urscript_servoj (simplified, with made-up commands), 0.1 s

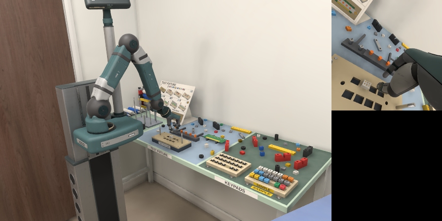R joints -84 28 135 -23 5, 86 456 946, -4 5 -100, 16 99 5, 7, tips 15 31 124, 15 63 125, 7 43 66. Torso joints 711. Base. Camera 1138 -514 1518, -72 62 -30, 67 74 -6
servoj([-1.4742, 0.4934, 2.3532, -0.3978, 0.0832])
rq_move(237)
set_thumb([0.015, 0.031, 0.124])
set_index([0.015, 0.063, 0.125])
set_middle([0.007, 0.043, 0.066])
set_torso([0.711])
set_base([0.000, 0.000, 0.0000])

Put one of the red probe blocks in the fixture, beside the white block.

servoj([-1.3856, 0.5181, 2.2762, -0.3446, 0.0150])
rq_move(233)
set_thumb([0.015, 0.030, 0.124])
set_middle([0.007, 0.044, 0.070])
set_base([0.000, 0.000, -0.0003])
